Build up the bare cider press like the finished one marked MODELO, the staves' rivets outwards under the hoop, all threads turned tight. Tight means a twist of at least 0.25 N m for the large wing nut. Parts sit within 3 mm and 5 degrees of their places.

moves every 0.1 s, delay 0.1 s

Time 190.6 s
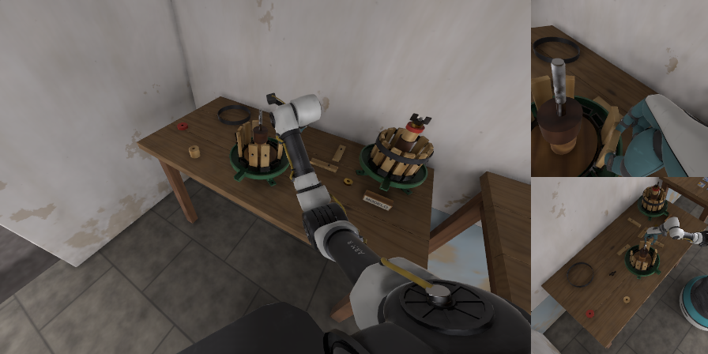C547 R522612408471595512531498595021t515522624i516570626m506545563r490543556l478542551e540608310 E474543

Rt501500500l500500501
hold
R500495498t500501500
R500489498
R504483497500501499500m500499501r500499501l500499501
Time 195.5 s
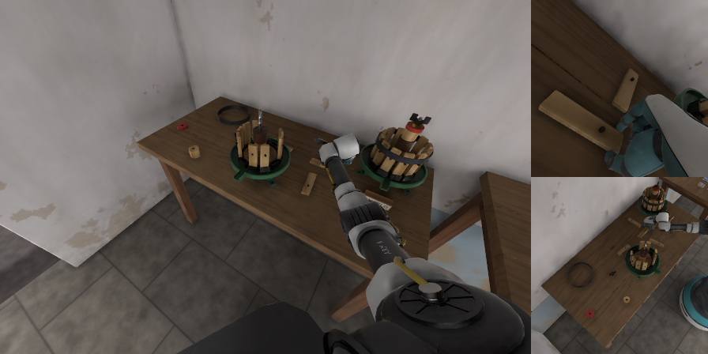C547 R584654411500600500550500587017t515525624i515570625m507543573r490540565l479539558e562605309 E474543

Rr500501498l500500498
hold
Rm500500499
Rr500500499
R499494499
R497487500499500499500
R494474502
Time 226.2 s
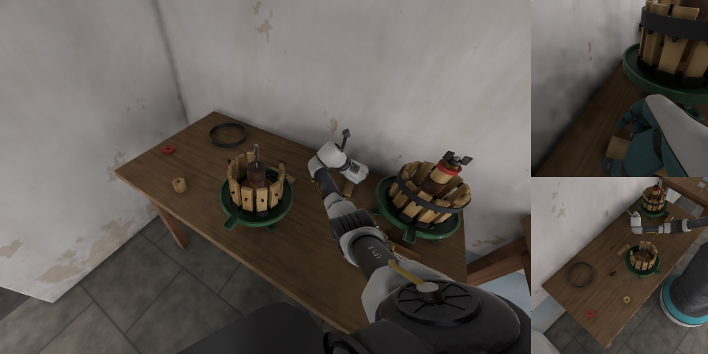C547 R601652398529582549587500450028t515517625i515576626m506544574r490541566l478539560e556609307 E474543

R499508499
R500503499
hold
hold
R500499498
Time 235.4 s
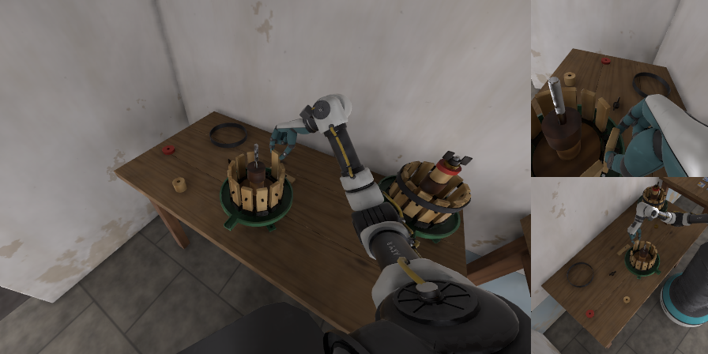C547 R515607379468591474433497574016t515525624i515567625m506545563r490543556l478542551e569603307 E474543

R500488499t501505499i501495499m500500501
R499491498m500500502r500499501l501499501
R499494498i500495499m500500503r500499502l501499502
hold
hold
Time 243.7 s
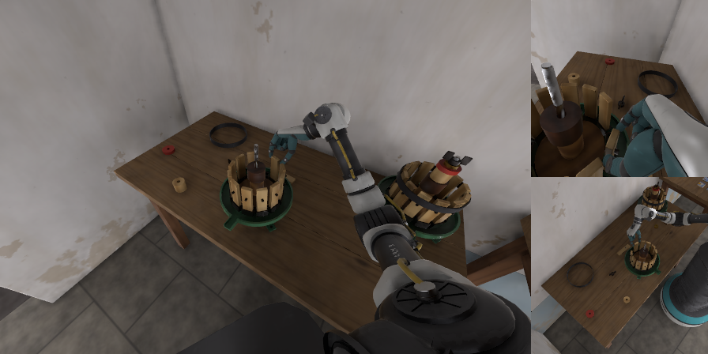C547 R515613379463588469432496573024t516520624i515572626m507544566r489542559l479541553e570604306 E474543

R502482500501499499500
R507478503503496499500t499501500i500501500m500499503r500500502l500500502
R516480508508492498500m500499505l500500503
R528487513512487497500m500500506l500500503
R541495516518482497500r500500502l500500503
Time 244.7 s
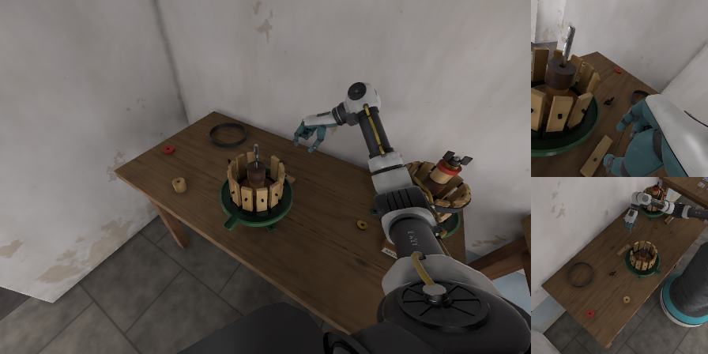C547 R544609390475597499408477531023t515520624i515573626m507543574r490542563l478540558e583588309 E474543

R551515506525485498500r500499501
R538511504519490498500r500499501l500499501
R522506501512494499500
R509501500r500499501
hold
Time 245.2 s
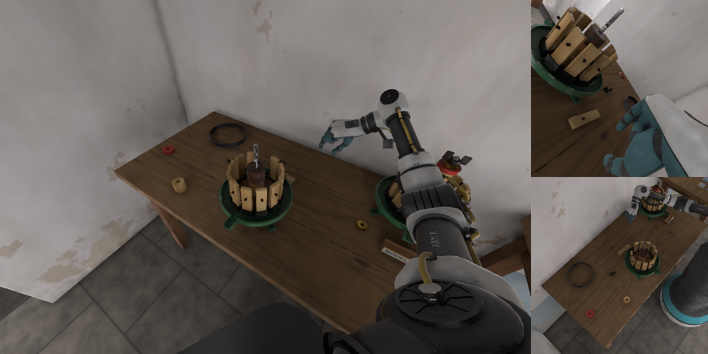C547 R564615394475594525404473505023t515520624i515573626m507543574r490541565l478539560e590585306 E474543

hold
hold
hold
hold
R499498497
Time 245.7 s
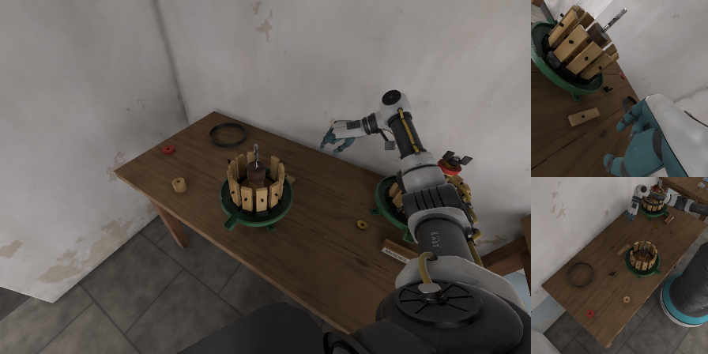C547 R564615395475594525404473505023t515520624i515573626m507543574r490540566l478539560e590585306 E474543

hold
hold
hold
B500500501
B497497509
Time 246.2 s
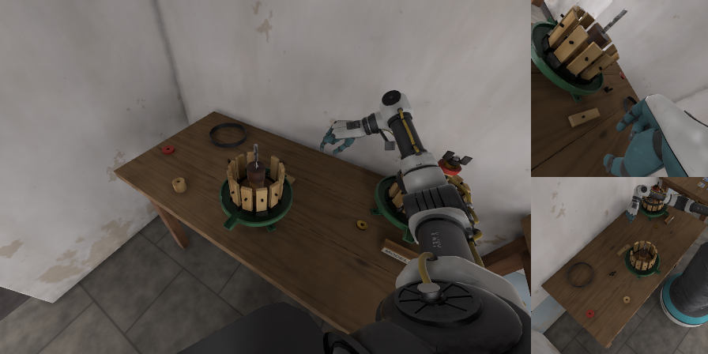C547 R564615394475594525404473505023t515520624i515573626m507543574r490540566l478539560e590585306 E474543

B492493523
B486488540
B482484554
B478480565
B476478571
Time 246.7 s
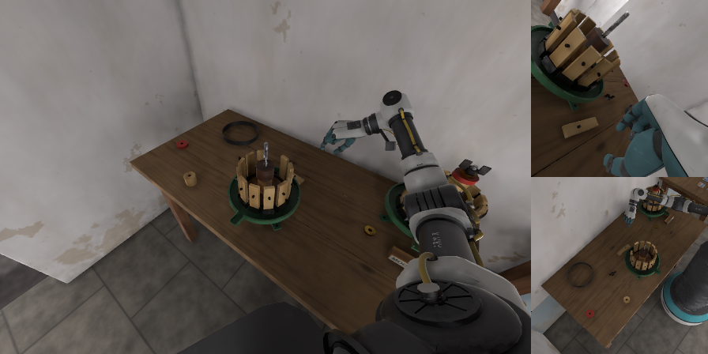C547 R564615394475594525404473505023t515520624i515573626m507543574r490540566l478539560e591584307 E474543

B476478572
B477479570
B480481562
B484485550
B488489536
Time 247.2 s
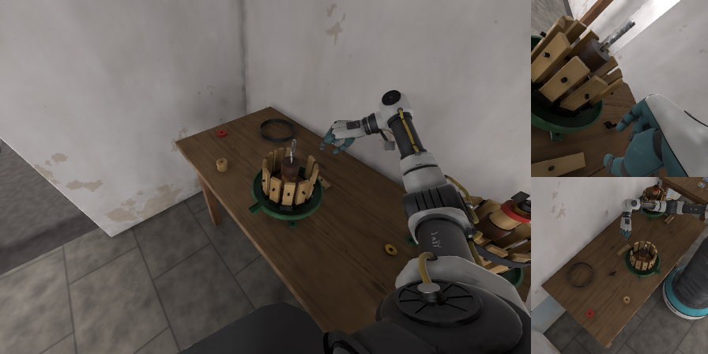C547 R563615394475594525404473505023t515520624i515573626m507543574r490540566l478539560e590585306 E474543

B494495518
hold
hold
hold
hold
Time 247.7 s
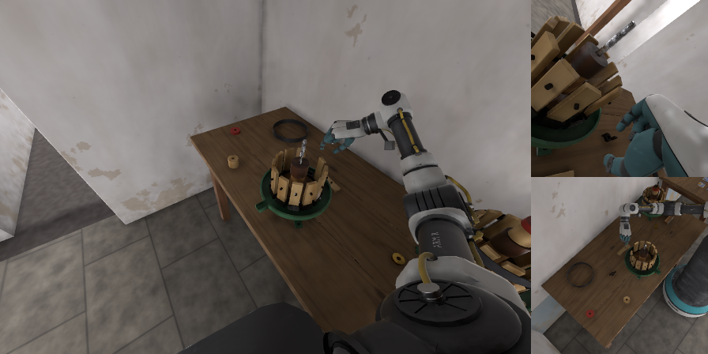C547 R564615394475594525404473505023t515520624i515573626m507543574r490540566l478539560e591585306 E474543

hold
hold
hold
hold
R506502497503497498500t500496500i500504500
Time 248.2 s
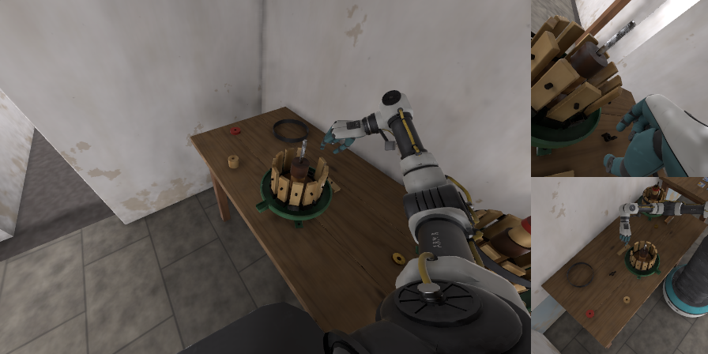C547 R564615394475594525404473505023t515520624i515573626m507543574r490540566l478539560e590585306 E474543

R514507496506493495500
R524517492511486491500
R529526487514480489500
R527535481515475489500
R520539478515475490500
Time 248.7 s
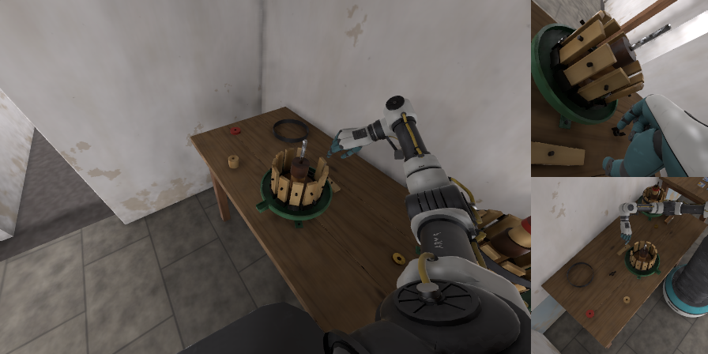C547 R573623392480592534403485483029t515517624i515577626m507544574r490540566l478539560e591584305 E474543

R509537480513477492500
R502531485511482495500
R498519491507487498500
R497511495504493499500
R498503497
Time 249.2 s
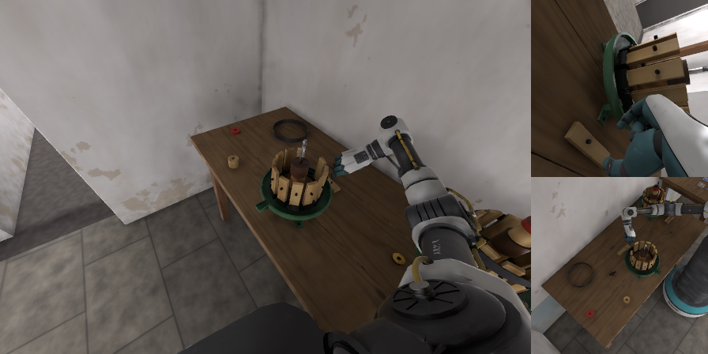C547 R576638386476587544412499452029t515517624i515577626m507544574r490540566l478539560e592589302 E474543

hold
hold
hold
R501503495t500501500
R503510491
R505521487
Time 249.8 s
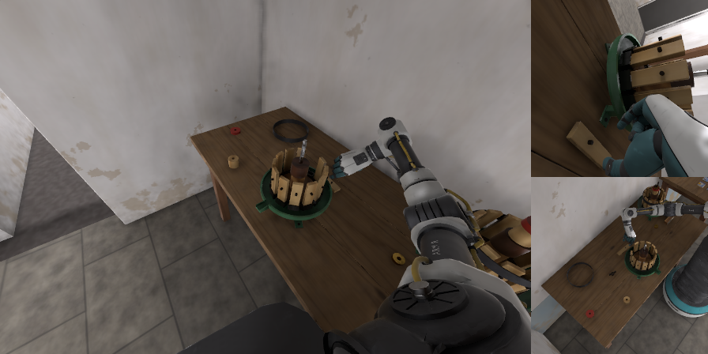C547 R577640385476587544413500452028t515517624i515577626m507544574r490540566l478539560e593589301 E474543

R506528487
R505530489
R502525494
R499517496
R499510498
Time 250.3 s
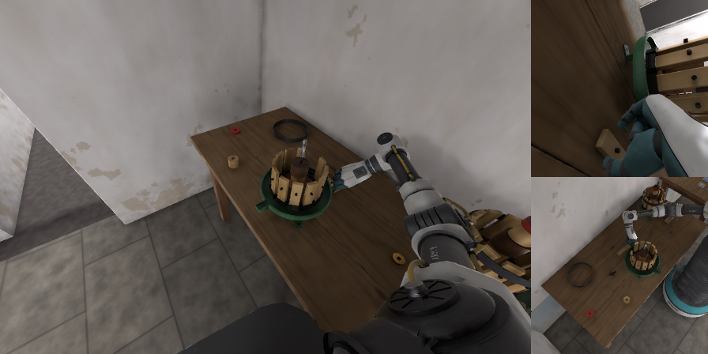C547 R579651381476587544412500452028t515518624i515577626m507544574r490540566l478539560e592593299 E474543

hold
hold
R499498498
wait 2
Rt500505500i500494500
hold
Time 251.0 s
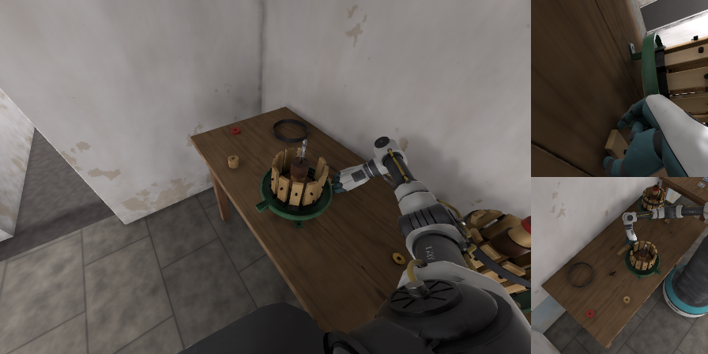C547 R579655381476587544412500452028t515518624i515577626m507544574r490540566l478539560e590594300 E474543

Ri500494500
Rt500504500i500493500
Rt500504500i500493500
Rt501504500i501493500
Rt501501500i501496499
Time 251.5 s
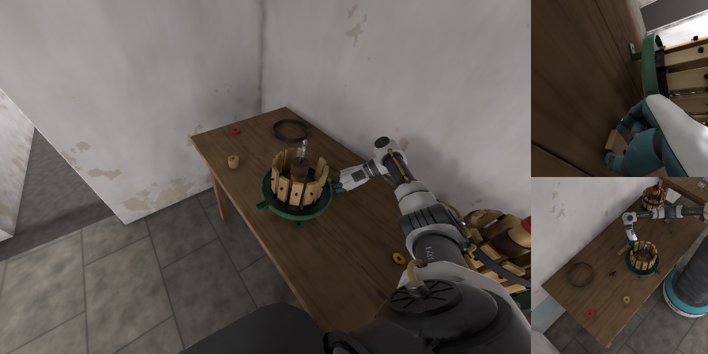C547 R579654381476587544412500452018t514523625i514568626m507544574r490540566l478539560e590594300 E474543

Rt501503499i501494498m500500499r500500499l501501499
Rm500500498r500501498l501501498
Ri500496499m500500497
Rr500500498l500500498
hold
hold
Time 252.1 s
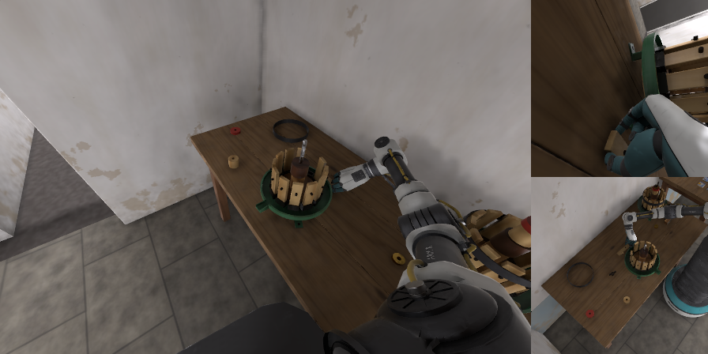C547 R579655381476587544412500452017t515523624i515567625m507544571r490540563l479539557e590594300 E474543

R498490500
R497480502
R495465507t500503500
R492455511
R489448517i500497500
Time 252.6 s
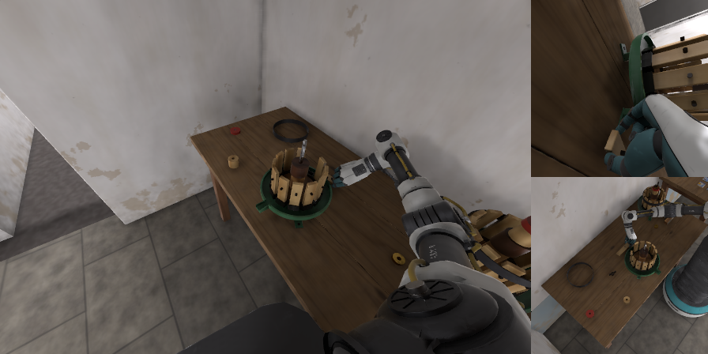C547 R577644384476587544412500452018t515522625i515566625m507544571r490540563l478539557e592591301 E474543

R486448521
R483452525501499500500
R483460525
R486470521
R490480514
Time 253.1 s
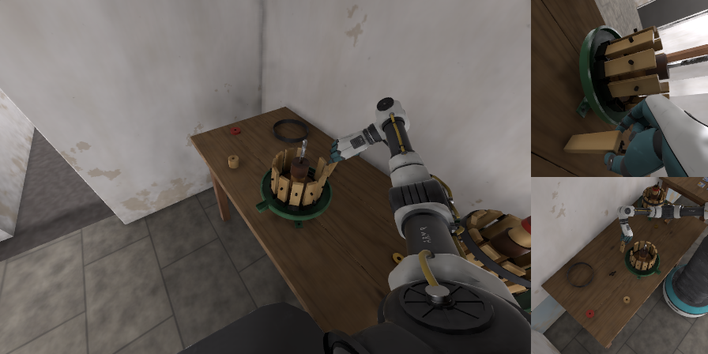C547 R571624395475586544413500451018t515523625i515567626m507544571r490540563l478539557e582584313 E474543

R495489506
R498494500
hold
hold
hold
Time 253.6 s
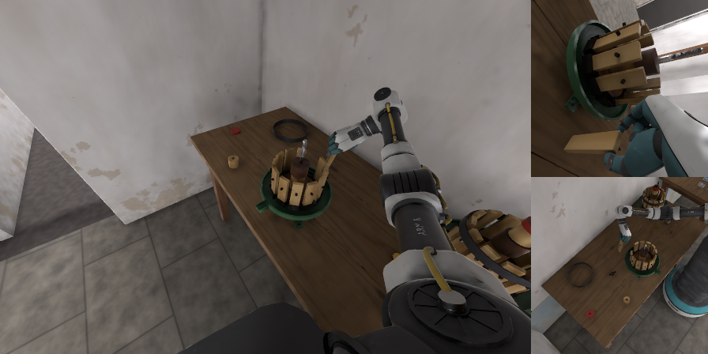C547 R570622397475586544413500451018t515523625i515567626m507544571r490540563l478539557e579582315 E474543

R497496498497504498500
R496492498493509497500
R492486498487517495500
R490481498483524494500
R486476499481530494500
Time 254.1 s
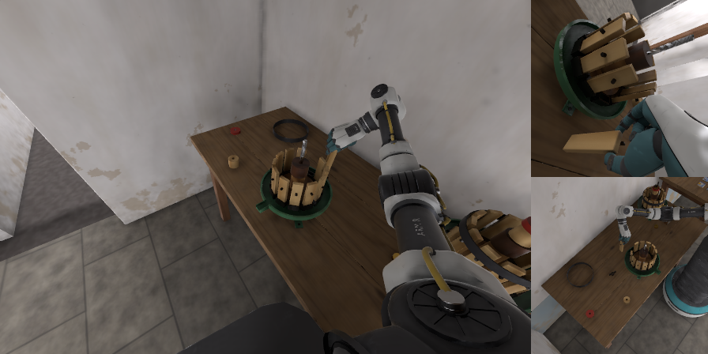C547 R568619397488593534405499468018t515523625i515567626m507544571r490540563l478539557e578583315 E474543

R484472499481534495500
R481468500484536498500
R479466500486536501500
R479468499490534504500
R478471495491532507500
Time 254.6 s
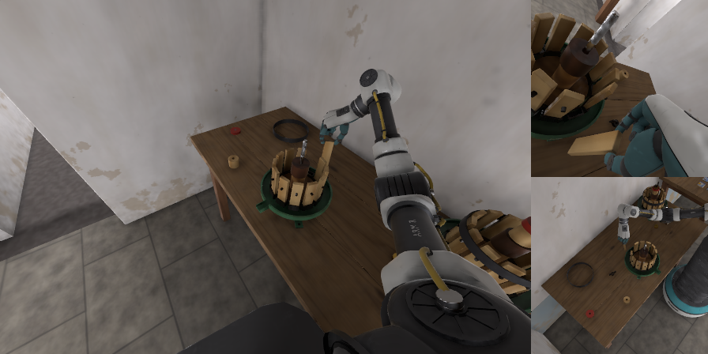C547 R560605397502599511403500523018t515523625i515567626m507544571r490540563l478539557e577584315 E474543

R480478488490531509500
R482485483488529509500
R485493482488524507500
R487499484489518506500
R492503489493511504500
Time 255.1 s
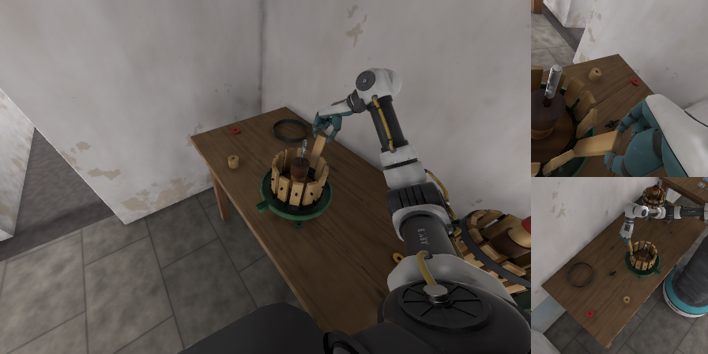C547 R552600391492600495422497562018t515523625i515567626m507544571r490540563l478539557e585588309 E474543

R496504495496505502500
R499502498
hold
hold
R500498498
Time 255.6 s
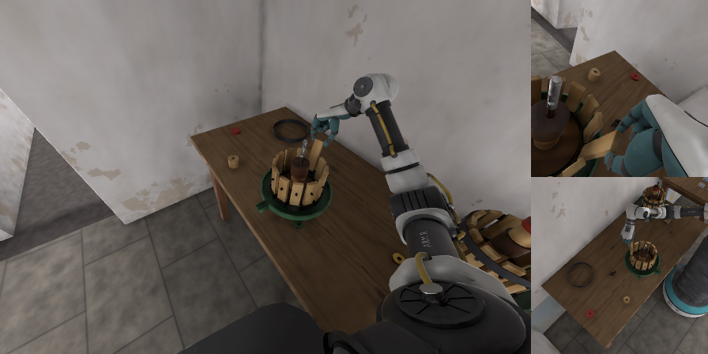C547 R551601389490599492424498565018t515523625i515567626m507544571r490540563l478539557e586588308 E474543

hold
Rt499506499i501495499m500500499
Rm500500498r500501499l501501499
Rt500508498i501493498m500500497r500501498l500501498
Rr500501498
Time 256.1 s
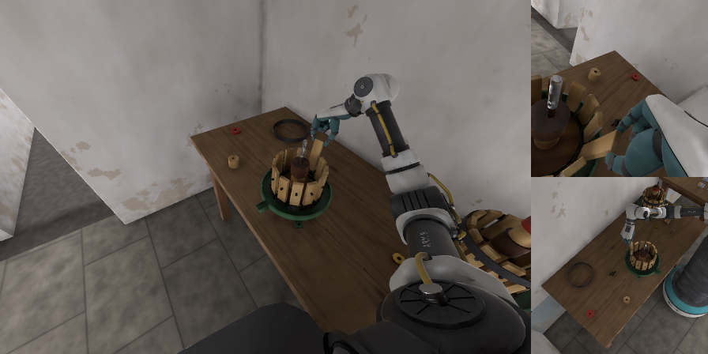C547 R551601389490599492424498565017t514524624i515567626m507544569r490541562l479540556e586588308 E474543

Rt501507499r500501498
hold
hold
R498497497502501498500
R496497495503502497500
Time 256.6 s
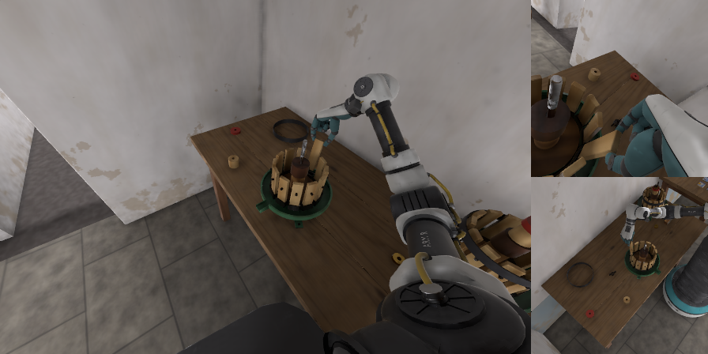C547 R551601389490599492425498566017t514524624i515566626m507544568r490542560l478540555e586588308 E474543

R494496492506502495500
R492496490508503494500
R492497489508502493500
R493499491507502494500
R496501494
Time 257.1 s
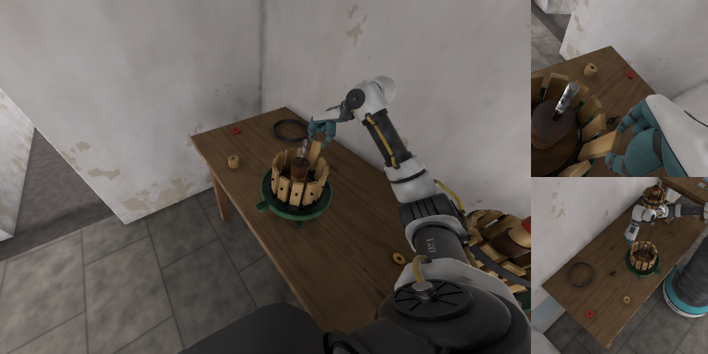C547 R548601386500600503427498568017t514524624i515566626m507544568r490542560l478540555e590590303 E474543

R498502497
hold
R499499499
hold
hold
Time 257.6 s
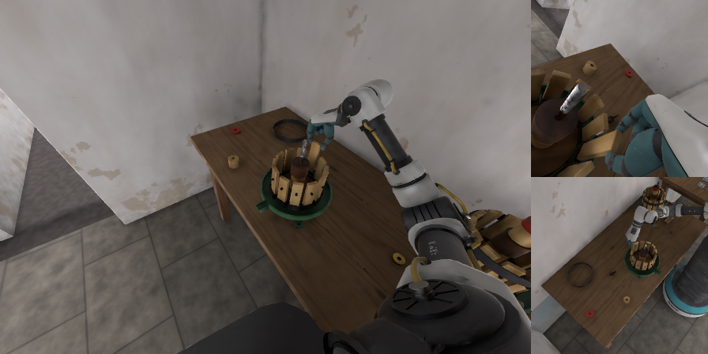C547 R548602386501600505427497568017t514524624i515566626m507544568r490542560l478540555e591590302 E474543

R499500499501500499500t502507499m500500499l501500499
R499502499501499498500
R499505498501499498500
R499506498
R499507499501500499500
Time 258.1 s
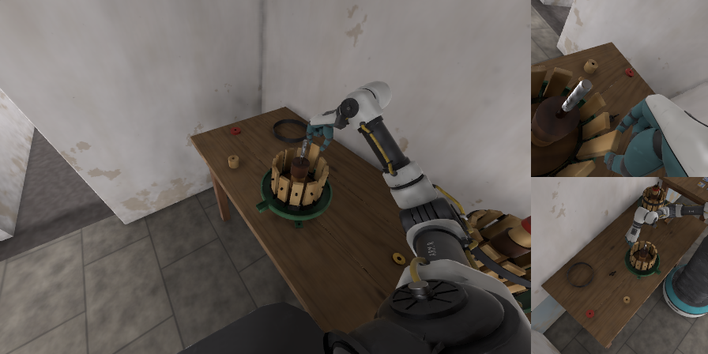C547 R548604386503600506427498568017t515524625i515566626m507544567r490542560l479540554e591591301 E474543

R499507499
R499506499
R499504499
hold
R500500498
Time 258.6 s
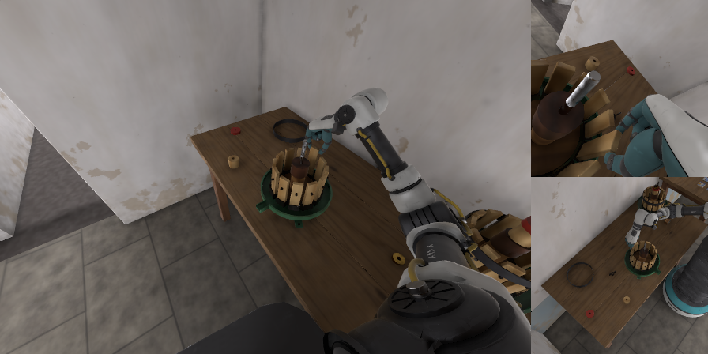C547 R548607386503600506427498568017t515524625i515566626m507544567r490542560l479540554e591593300 E474543

hold
hold
hold
R499500499
R499502499
R499506499
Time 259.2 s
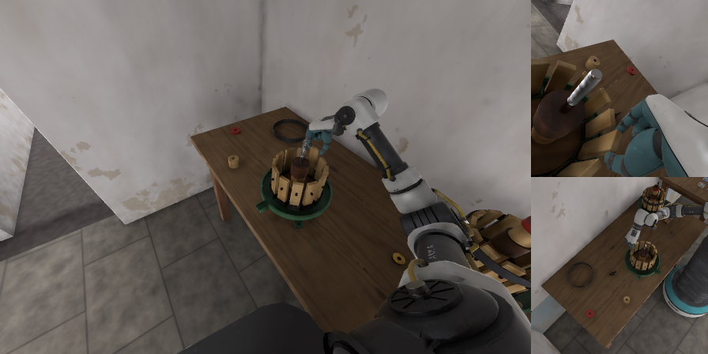C547 R548608386503600506427498568017t515524625i515566626m507544567r490542560l479540554e591593300 E474543

R499509499
R499508499
R499506499
hold
hold
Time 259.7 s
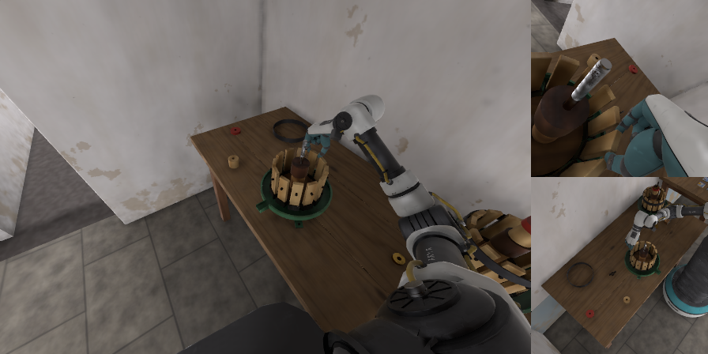C547 R548612386503600506426498568017t515524625i515566626m507544567r490542560l479540554e591594299 E474543

hold
Rt500506499i501495499
Rt500502500i500498500
Rt500499500i500501500
Rt500497500i500503500
Rt500495500i500505500
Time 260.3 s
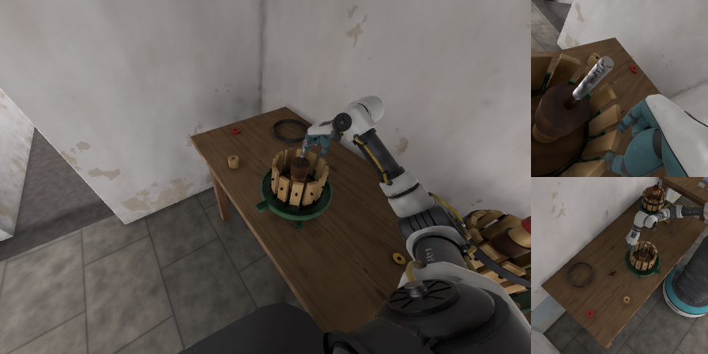C547 R548612386503600506427498568019t515522625i515568626m507544567r490542560l479540554e591595299 E474543

hold
hold
hold
hold
Rt501498500
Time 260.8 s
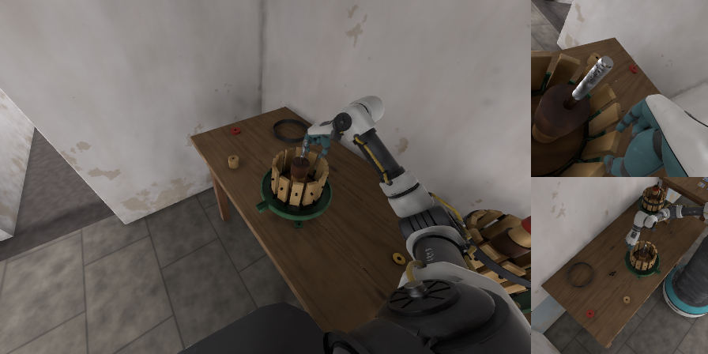C547 R548612386503600506427498568023t515519625i515571626m507544567r490542560l479540554e591595299 E474543

Rt501497500
hold
Ri500502499
R500493499t501497500
R500487500499500500500t501496500
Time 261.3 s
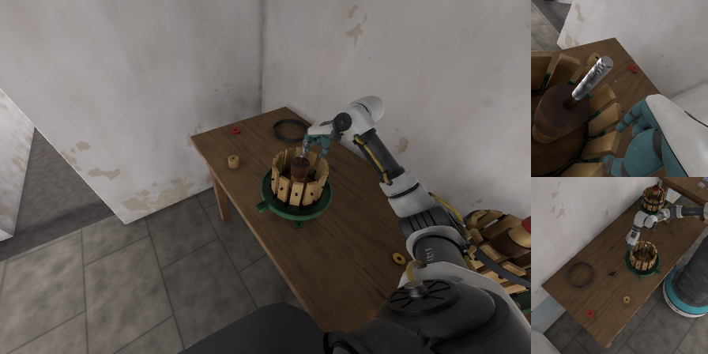C547 R548612386503600506426498568024t515519624i515571625m507544567r490542560l479540554e591594299 E474543

R502481504499502500500
R504480510499505500500t500499500i500500501
R507484519498509500500t499503500i500500501m500500502r500500502l500500502
R507491527495512499500t499504500m500500505
R503497532492514498500m499500505r500500503
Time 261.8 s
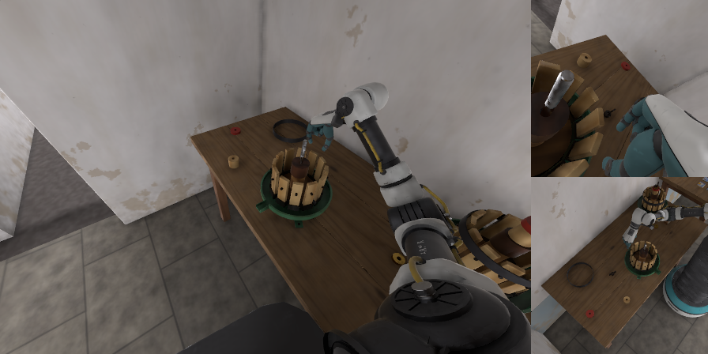C547 R550605393503600502434501575025t515518624i515573626m507543569r490542561l479540555e582594307 E474543

R497499534489515497500t500502500m499500504l500500502
R489499531487515496500r500500502
R483496526486514494500t500501500m500500502r500500502l500500502
R481492520487512491500
R483490515490510490500r500499501
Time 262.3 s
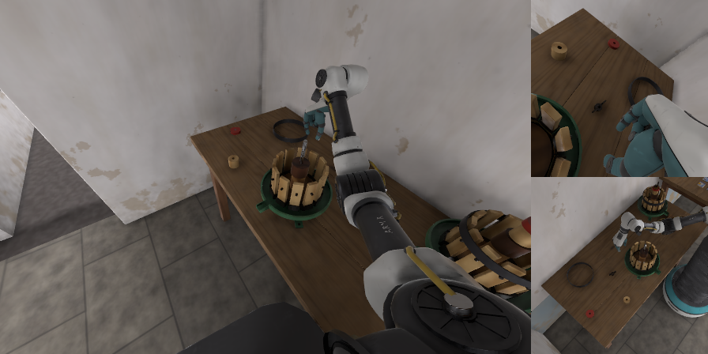C547 R546605406508598480453521586023t515520624i515573626m506543574r490542564l478540558e552584323 E474543

R489490510493508491500r500499501l500499501
R495493506496505493500
R499495502499503495500r500499501
Rl501500501
R500498499
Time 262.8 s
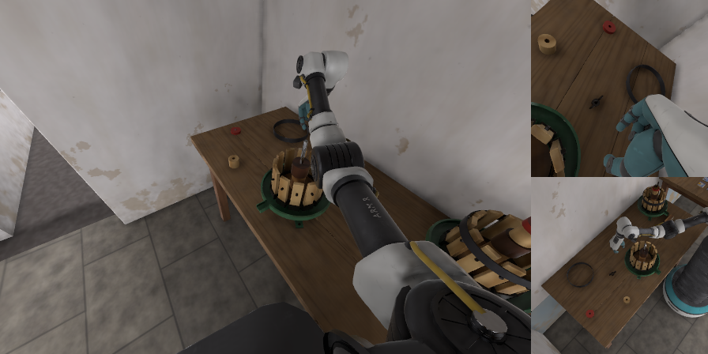C547 R544602409515595472463532587023t515520624i515573626m506543574r490540566l478539559e541574328 E474543

hold
hold
hold
hold
B501501500
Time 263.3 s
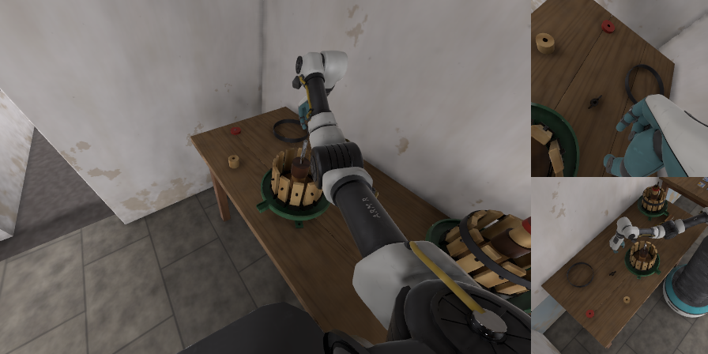C547 R544602409516595473463531587023t515520624i515573626m506543574r490540566l479539560e541574328 E474543

B504503498
B508506495
B513510492
B518514489
B523517486
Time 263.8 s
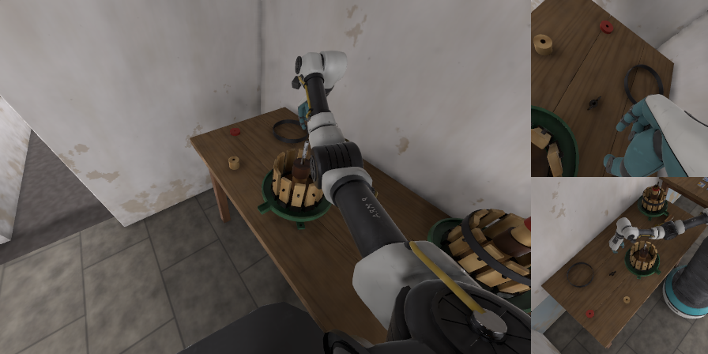C547 R543602410515595473463531587023t515520624i515573626m506543574r490540566l479539560e540574328 E474543

B528520483
B532524481
B536527479
B539529477
B543531475
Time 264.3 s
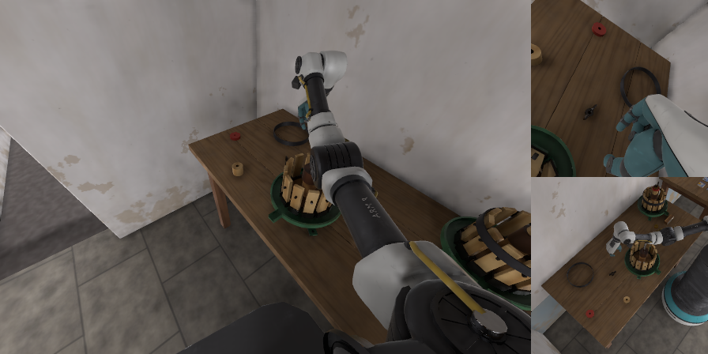C547 R544602409516595473463531587023t515520624i515573626m506543574r490540566l479539560e542574327 E474543

B546533473
B547534472
B549535471
B550536471
B552538470
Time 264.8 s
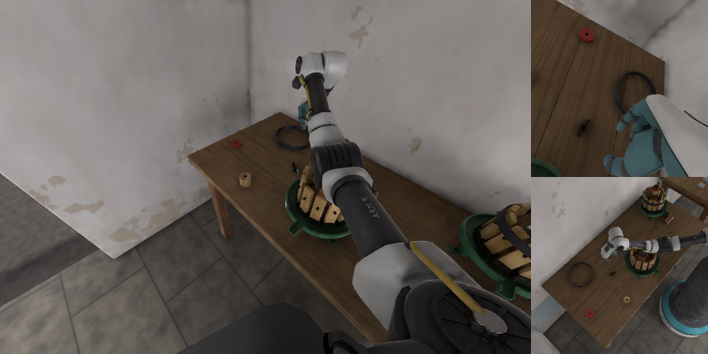C547 R544602409516595473463531587023t515520624i515573626m506543574r490540566l479539560e541574328 E474543

B552538469
B552537470
B552537470
B550535471
B547534472
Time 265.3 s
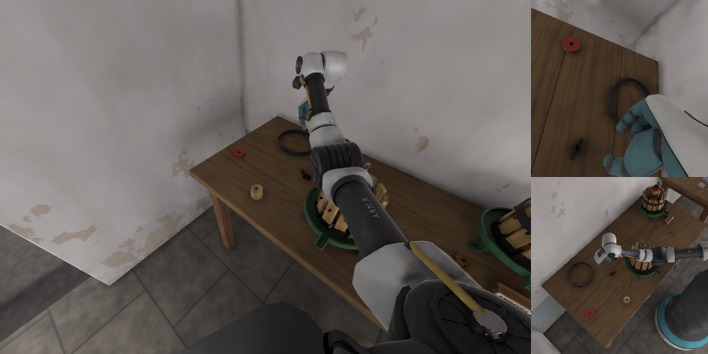C547 R544602409516595472463531587023t515520624i515573626m506543574r490540566l479539560e542574328 E474543

B545533473
B542531475
B539528477
B536526479
B532523481
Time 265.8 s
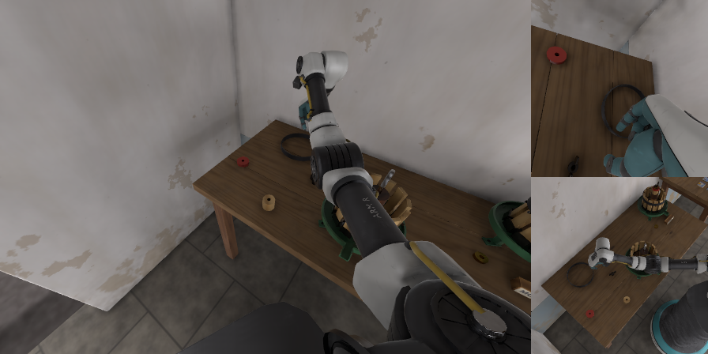C547 R545602409516595473463531587023t515520624i515573626m506543574r490540566l479539560e542574328 E474543

B527520484
B523517487
B518514490
B513510492
B507506495
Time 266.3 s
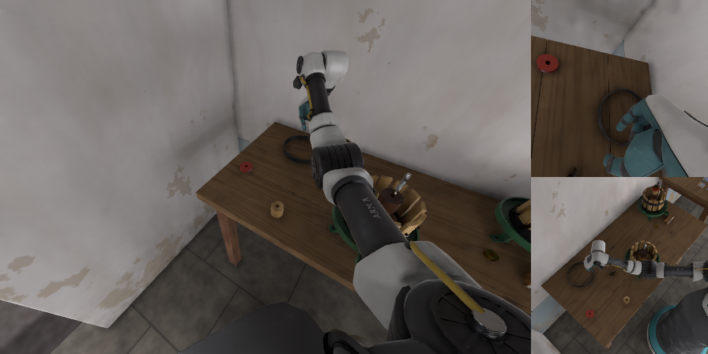C547 R545602409516595472463532587023t515520624i515573626m506543574r490540566l479539560e542574327 E474543

hold
hold
hold
hold
hold
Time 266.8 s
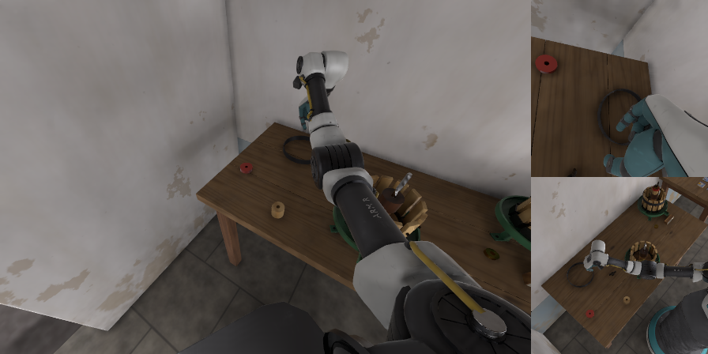C547 R544602409515595473463531587023t515520624i515573626m506543574r490540566l479539560e541574328 E474543

R499505500501503500500t500501500i500498500
R502513503503506501500t500505499i500493499r500500499l500500499
R505528507505511503500t500504500i500496500r500501500l500499500
R506538511508516504500t500504499i500495499
R507548513510521506500t500501500i500501500r500500501
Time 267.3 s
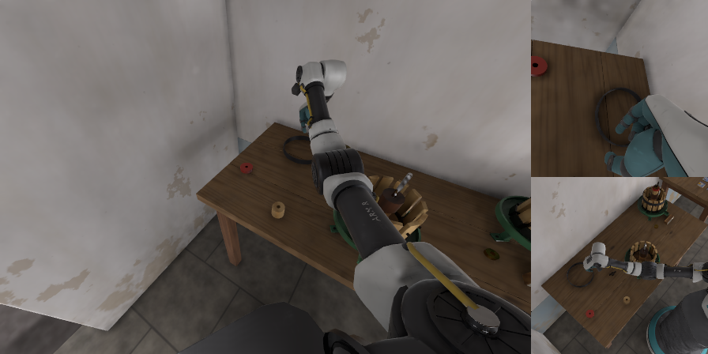C547 R545612412509597476473525593017t515524624i515569625m506543574r490541566l479539560e543581326 E474543

R509552514513523508500i500501500
R510551513514523510500
R510547511515522510500
R507535508512517509500
R505524504509511506500
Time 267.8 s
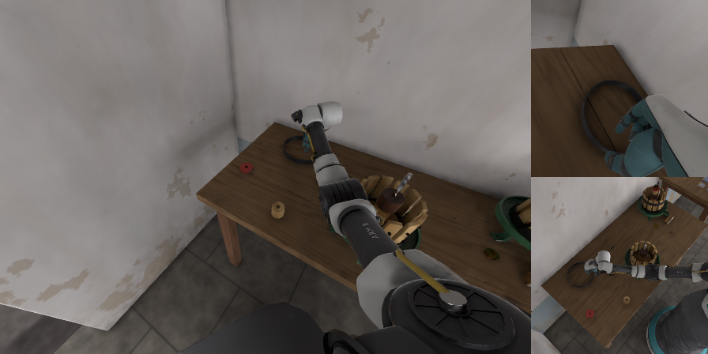C547 R549633419491600495504505600017t515525624i515569625m506543574r490540567l479539560e549595319 E474543

R503510501505506503500
R501503499
hold
hold
R500505498t500504500i500495500
R501513498
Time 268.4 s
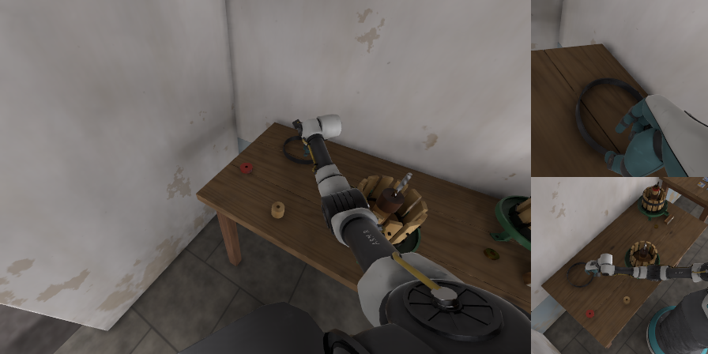C547 R550638421487599502511500599017t515525624i515569625m506543574r490540567l479539560e551600315 E474543

R501524498
R501529498t500502500i500496499r500500499l500501499
R500528498t501506499i501492498m500500498r500500497l500501498
R500523498500500500500t499500500i500498500m500501500r500500499l500501500
R499515499t500503499i500496499m500500499r500500499l501500500
